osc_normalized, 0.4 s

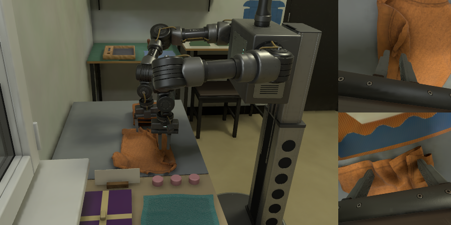R 510 -88 20, -5 0 -100, -100 -6 4, 92. L 439 139 58, 1 0 -100, 100 -2 1, 22. Base. Camera 496 1294 770, -6 -90 -43, -100 5 3

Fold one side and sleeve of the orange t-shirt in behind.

[0.000, -0.003, -0.001, 0.000, 0.000, 0.000, -0.62, -0.001, 0.000, -0.003, 0.000, 0.000, 0.000, 0.60, 0.000, 0.000, 0.000]
